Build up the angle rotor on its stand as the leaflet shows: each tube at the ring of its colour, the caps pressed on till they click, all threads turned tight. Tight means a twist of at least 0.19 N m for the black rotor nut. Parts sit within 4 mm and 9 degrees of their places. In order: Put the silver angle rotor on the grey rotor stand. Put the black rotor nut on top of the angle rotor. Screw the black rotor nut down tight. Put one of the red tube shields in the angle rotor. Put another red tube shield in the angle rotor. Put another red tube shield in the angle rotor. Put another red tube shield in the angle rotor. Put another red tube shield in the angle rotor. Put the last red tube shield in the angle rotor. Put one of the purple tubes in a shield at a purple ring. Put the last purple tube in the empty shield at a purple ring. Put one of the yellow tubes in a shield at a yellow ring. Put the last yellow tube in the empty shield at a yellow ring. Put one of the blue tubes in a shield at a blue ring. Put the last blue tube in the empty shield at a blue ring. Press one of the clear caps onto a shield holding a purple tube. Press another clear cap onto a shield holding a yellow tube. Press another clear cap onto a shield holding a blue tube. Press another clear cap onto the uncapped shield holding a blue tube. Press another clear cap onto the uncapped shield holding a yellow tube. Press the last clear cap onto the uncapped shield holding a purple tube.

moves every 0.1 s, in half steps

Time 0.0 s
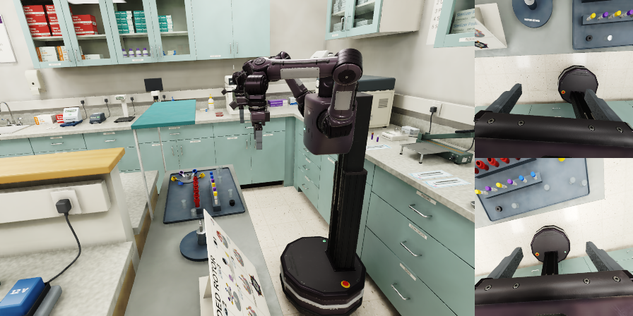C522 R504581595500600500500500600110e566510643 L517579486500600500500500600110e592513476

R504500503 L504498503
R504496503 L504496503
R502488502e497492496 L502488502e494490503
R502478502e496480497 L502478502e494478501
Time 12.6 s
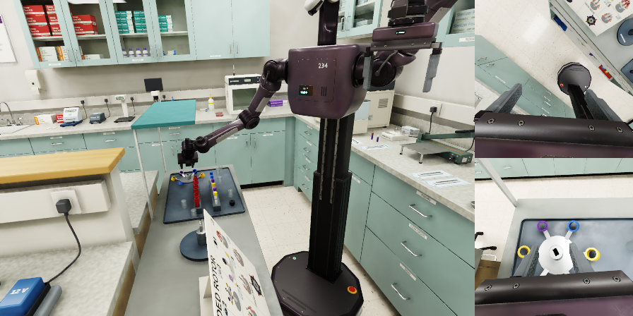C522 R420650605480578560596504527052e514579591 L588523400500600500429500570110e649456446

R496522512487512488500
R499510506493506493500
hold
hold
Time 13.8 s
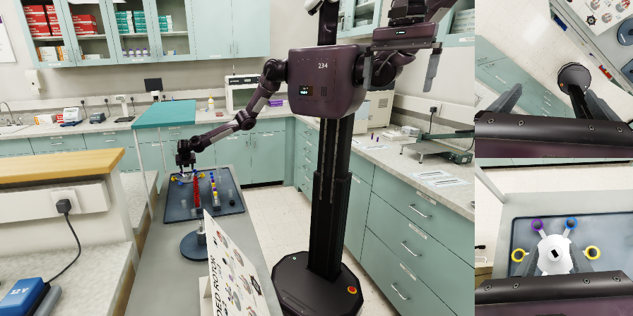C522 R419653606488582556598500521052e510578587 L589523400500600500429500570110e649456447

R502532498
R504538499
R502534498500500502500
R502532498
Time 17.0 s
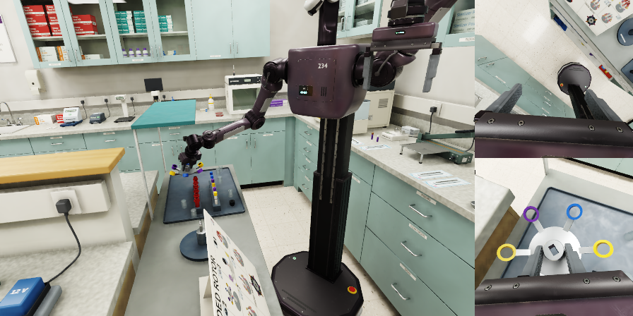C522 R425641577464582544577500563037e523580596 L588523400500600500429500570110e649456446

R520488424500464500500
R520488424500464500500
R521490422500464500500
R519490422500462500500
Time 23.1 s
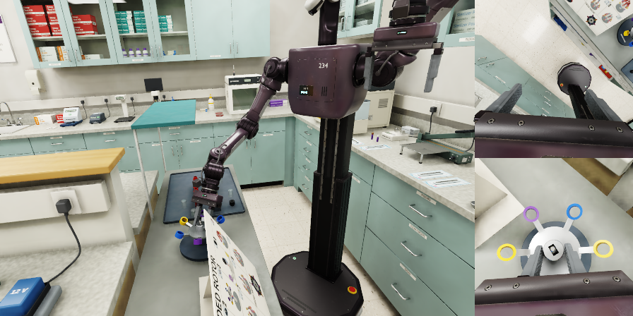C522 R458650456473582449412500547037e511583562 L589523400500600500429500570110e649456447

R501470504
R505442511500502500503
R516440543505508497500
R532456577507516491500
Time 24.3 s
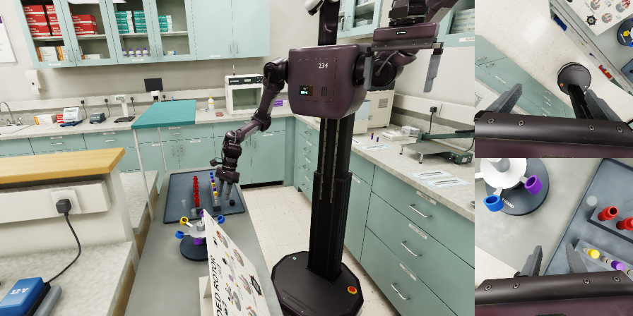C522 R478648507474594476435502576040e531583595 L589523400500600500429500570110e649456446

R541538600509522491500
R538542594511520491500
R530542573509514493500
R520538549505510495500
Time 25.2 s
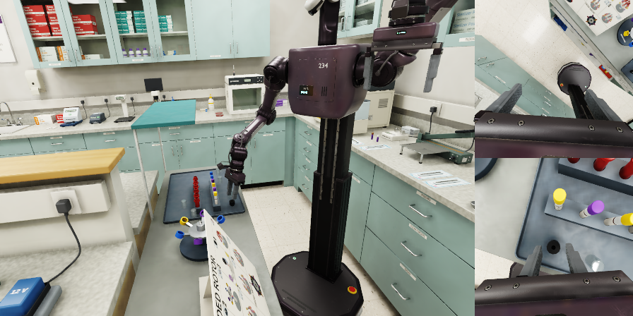C522 R486659527478597486447500585040e539578608 L589523400500600500429500570110e649456446

R504532501
R502534500
R500528500
R500518502
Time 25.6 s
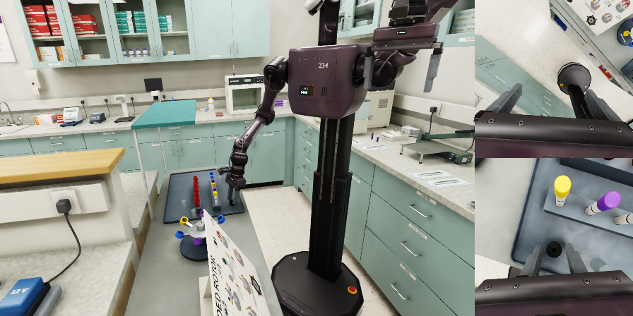C522 R487666526478597486447500585040e537578607 L589523400500600500429500570110e649456446

R502508502
hold
hold
R502500502500500500477
hold
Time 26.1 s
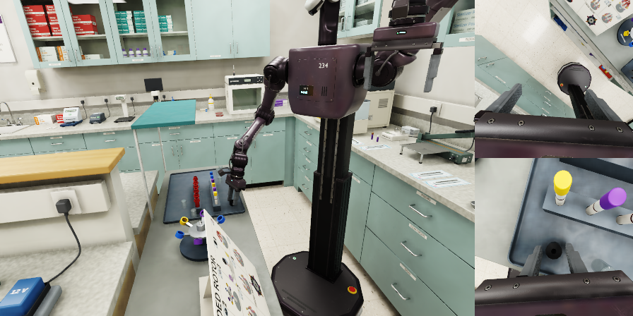C522 R487668527478597486447500585040e537578606 L589523400500600500429500570110e649456446

hold
hold
hold
hold
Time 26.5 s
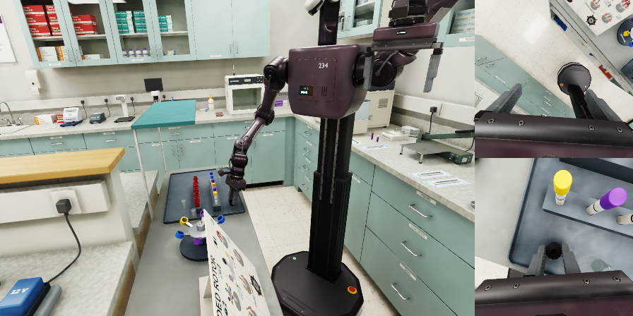C522 R487668527478597486447500585026e537578606 L589523400500600500429500570110e649456446

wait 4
R500500502
hold
hold
R497474494
R493448481500496500500e499506490
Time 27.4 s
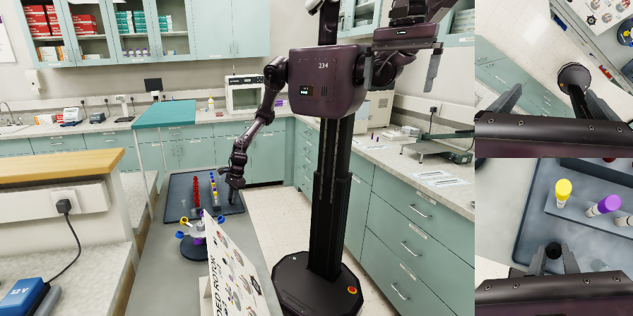C522 R486665526478597486447500585026e537578606 L589523400500600500429500570110e649456446

R482440453500492500500
R472444426500490500500
R466448411502490500500
R464454408502488500500
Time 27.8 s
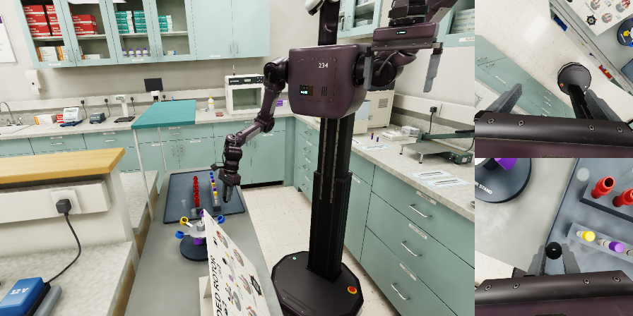C522 R479652509479597485441500580026e535585594 L589523400500600500429500570110e649456446

R464460406500488500500
R464462406498488500500
R464462408500486500500
R464460408500486500500
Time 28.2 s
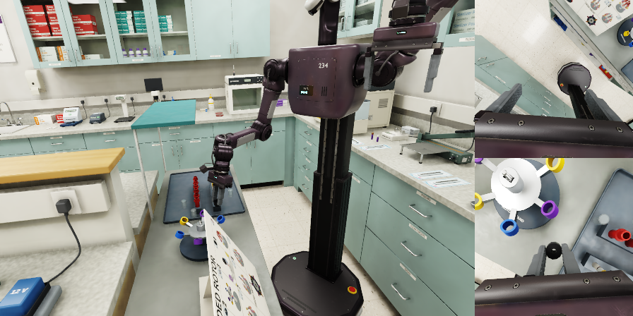C522 R471644488481597483433500574026e529589572 L589523400500600500429500570110e649456446

R464462406500488500500
R462466408500488502500
R462468406498488502500
R464472408498488500500
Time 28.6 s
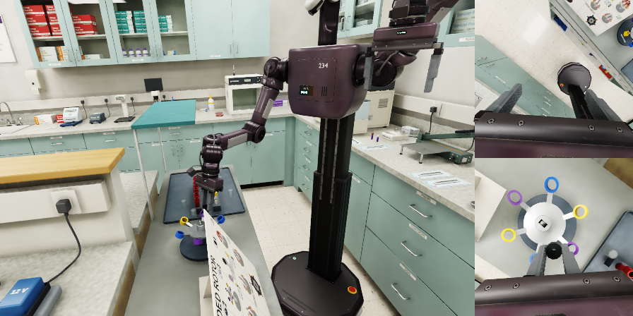C522 R463637466483597481426500567026e518585552 L589523400500600500429500570110e649456447

R472488426498490500500
R480502451498492502500
R489504478
R496500497
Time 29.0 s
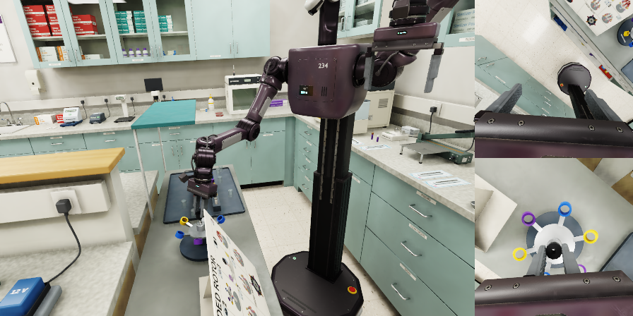C522 R459637456483597480423500564026e511579543 L589523400500600500429500570110e649456447

R501498504500500500500
hold
hold
hold
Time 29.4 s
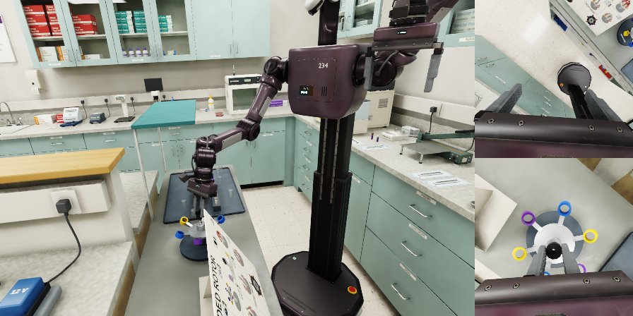C522 R459637456483597480423500564026e511579542 L589523400500600500429500570110e649456447

R502504502
R501506504
R501508506
R501508504
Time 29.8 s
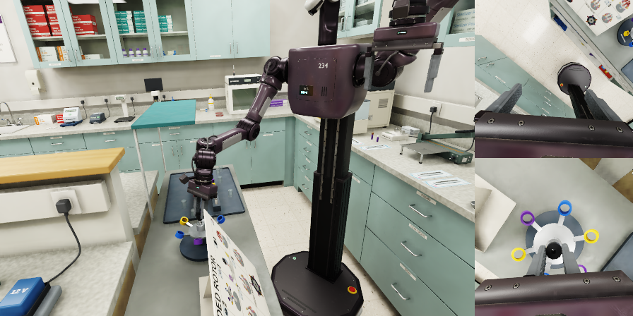C522 R459639457483597480423500564026e511579543 L589523400500600500429500570110e649456447

R501508504
R502508502
R502510502
R499508504
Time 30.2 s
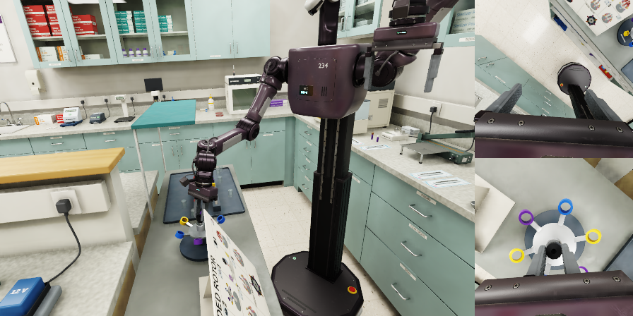C522 R459641456483597480423500564026e511579543 L589523400500600500429500570110e649456447

R501506504
R502506502
R501508504500500500490
R502498502
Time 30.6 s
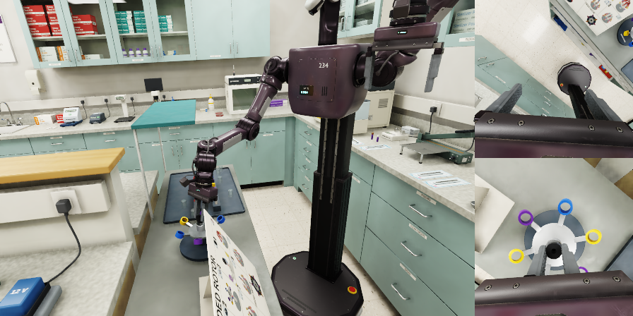C522 R459641456483596480423500564025e510579543 L589523400500600500429500570110e649456447

hold
hold
hold
hold
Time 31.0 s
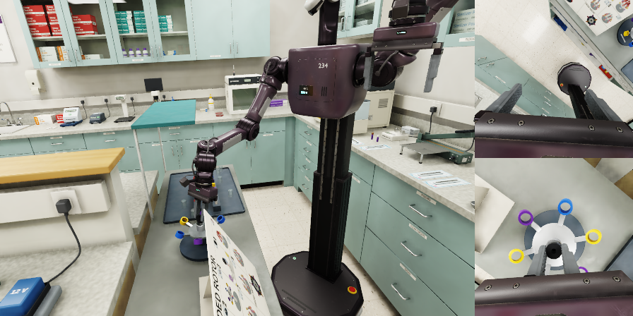C522 R459641456483597480423500564025e510579543 L589523400500600500429500570110e649456447

hold
R501498504500500500512
hold
R501498504507500495500
R501500504514500488500
R502500502520500485500
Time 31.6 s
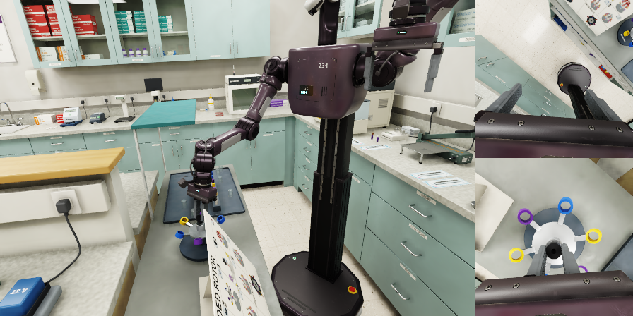C522 R459641456487598485423500564025e510577539 L589523400500600500429500570110e649456447

R502500502523500483500
R500498502519500482500
R502496502514500488500
R503496505509500493500
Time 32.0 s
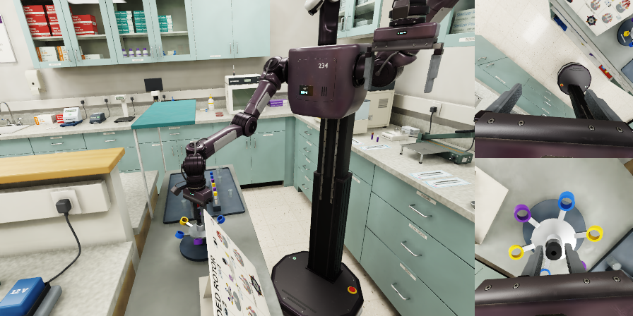C522 R459642456499600499423500563037e506569528 L589523400500600500429500570110e649456447

hold
hold
R501498504500500500483
hold
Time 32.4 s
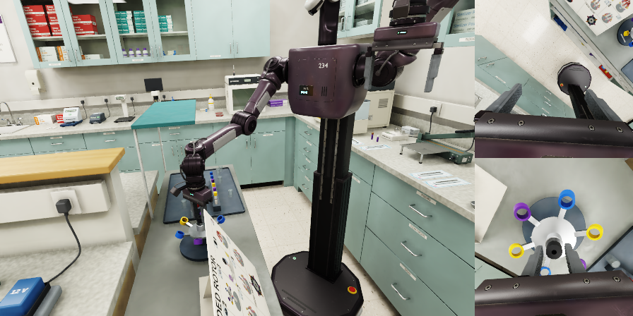C522 R459641457500600500423500564037e506568527 L589523400500600500429500570110e649456447

R502498502
hold
hold
hold
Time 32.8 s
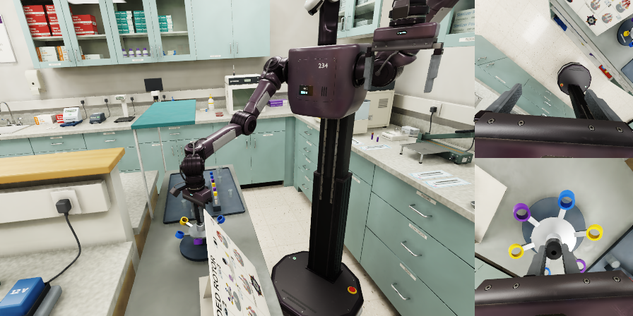C522 R459642456500600501423500564025e506568527 L589523400500600500429500570110e649456447

hold
hold
R504498503498500500493
hold
R504498503500500500504
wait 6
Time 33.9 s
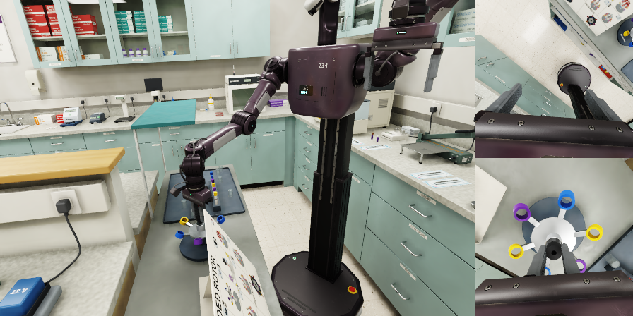C522 R459642456500600501423500564025e506567527 L589523400500600500429500570110e649456447

R504498503498542500500
R504496503498582502500
R504496503500596502500
R504496503500598500500
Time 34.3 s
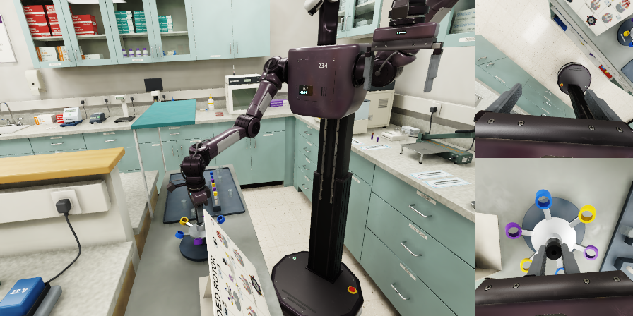C522 R459642457500600500471499596025e510571528 L589523400500600500429500570110e649456447

R504496503498598500500
R504496503498598500500
R504496503500598500500
R504496503500600500500
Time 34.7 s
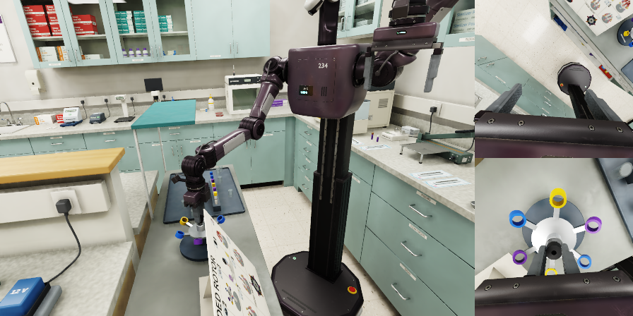C522 R459642457500600501543500590025e515574527 L589523400500600500429500570110e649456447

R504496503498600500500
R504496503498598500500
R504496503500598500500
R504496503500598500500
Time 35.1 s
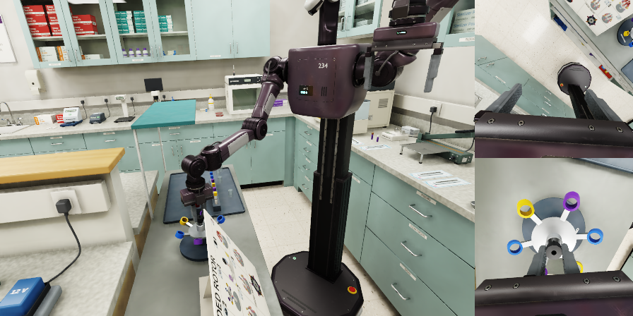C522 R459642457500600500589500545025e518574525 L589523400500600500429500570110e649456447

R504496503500598502500e502488482
R502496502500598502500
R502496502500598500500
R502496502500598500500
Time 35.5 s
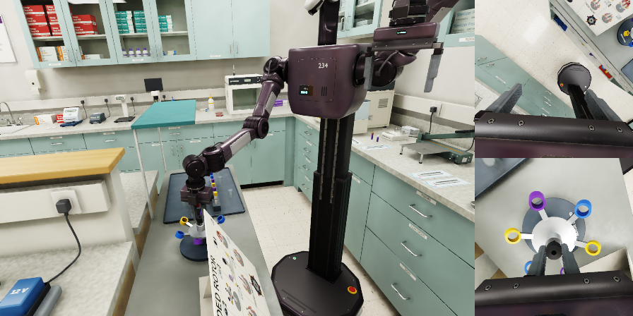C522 R459642457500600500593500464025e519572521 L589523400500600500429500570110e649456447

R502496502500600502500
R502496502500592502512e500476474
R502496502500562500500
R502496502500530500500
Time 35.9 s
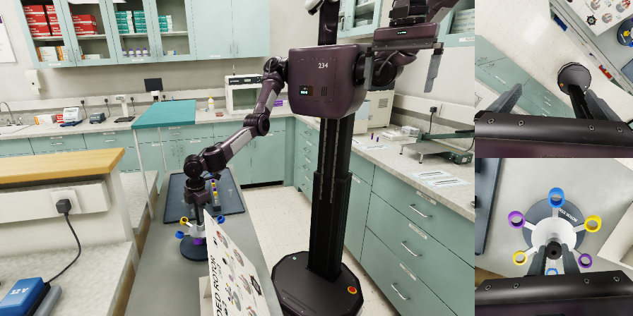C522 R459642457500600500560500420025e519568516 L589523400500600500429500570110e649456447

hold
hold
hold
hold
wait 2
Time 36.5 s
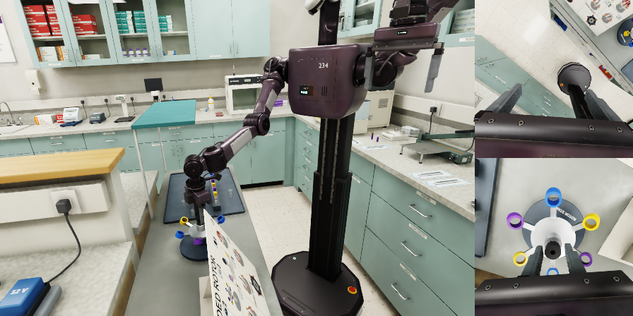C522 R459641456500600500558500419037e519567516 L589523400500600500429500570110e649456447

hold
hold
R501498506
R501498508
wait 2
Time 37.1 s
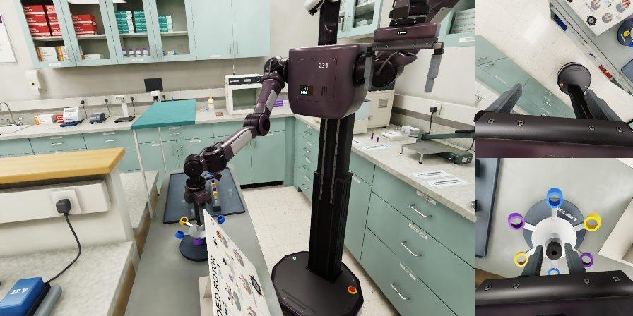C522 R459641457500600500558500419037e519568516 L589523400500600500429500570110e649456447

hold
R500498502500458500500
R500498502500416500500
R499498504498404500500
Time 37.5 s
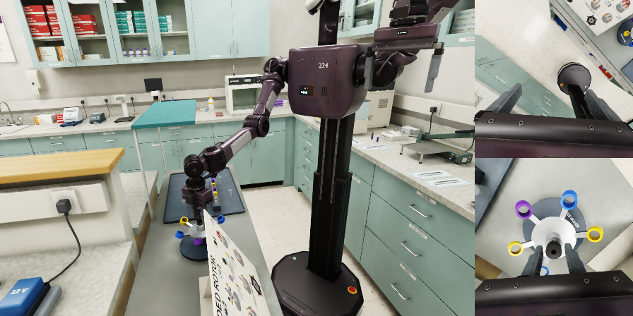C522 R459641457500600501581500441037e519569518 L589523400500600500429500570110e649456447

R501498504498404500500
R501498504500402500500
R501498504500402500500
R499498504498404500500
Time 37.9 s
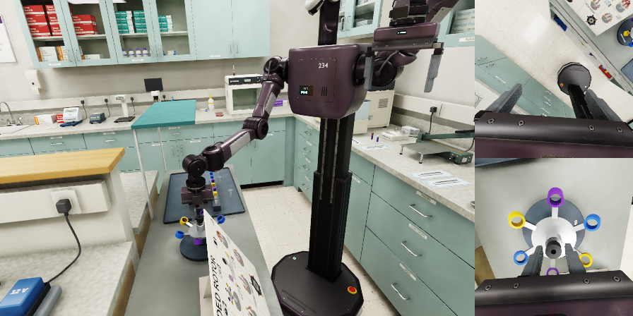C522 R459641457500600501598500521037e518573523 L589523400500600500429500570110e649456447

R499500504498404500500
R499498504500402500500
R501498504500402500500
R501498504500404498500
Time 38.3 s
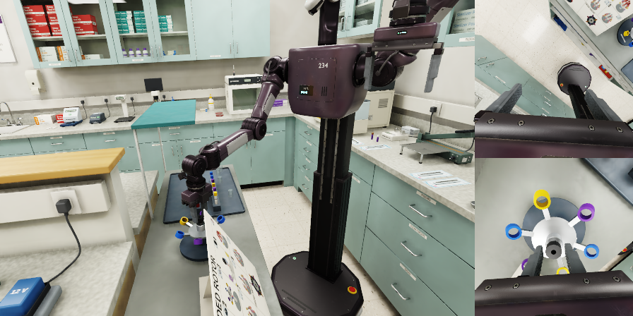C522 R459641457499600500557500582037e517574527 L589523400500600500429500570110e649456447

R501498504500404498500e475488505
R499498504498404500500
R500498502498404500500
R500498502500404498500
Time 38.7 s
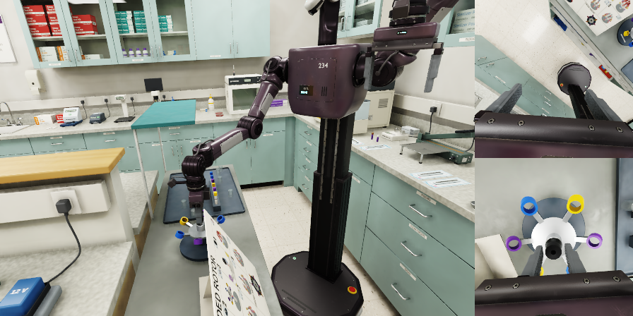C522 R459641457499600500495500600037e513573528 L589523400500600500429500570110e649456447

R502498502500402498500
R501498504500402500500
R501498504500404500500
R502496502500404500500
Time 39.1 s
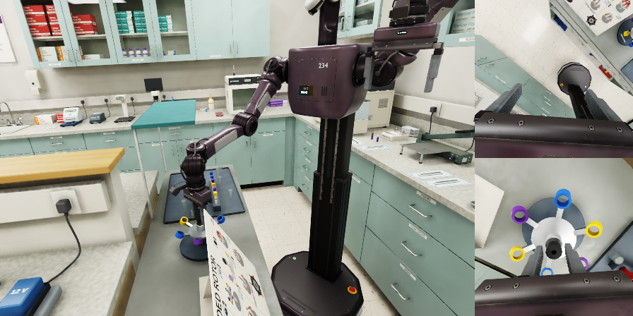C522 R459642457499600500422499562037e507569528 L589523400500600500429500570110e649456447

R501496504500410498482
R501498504500440498500
R501498504500474500500
R501498504500492500500
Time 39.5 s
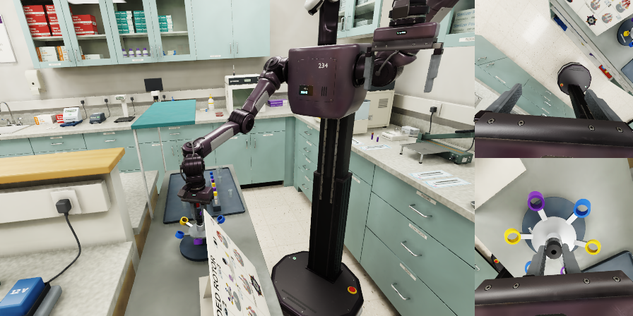C522 R459642457500600500404500528026e504565527 L589523400500600500429500570110e649456447

hold
hold
R501496504498500500492
hold
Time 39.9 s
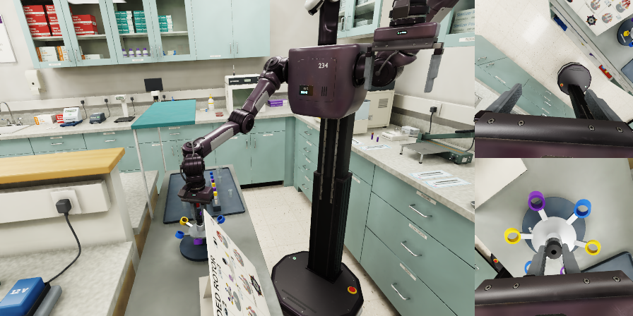C522 R459642457500600500404500528026e504565527 L589523400500600500429500570110e649456447

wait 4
R502496502
hold
hold
R502494502500542500500
R502494502500584500500
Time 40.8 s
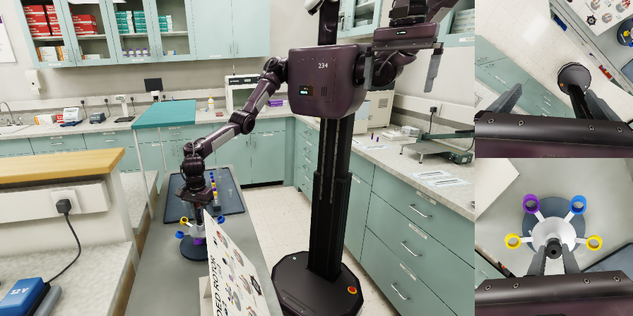C522 R459642457500600500412500548026e505566527 L589523400500600500429500570110e649456447

R502494502500598500500
R502494502500598500500
R502494502498598500500
R502494502498598502500
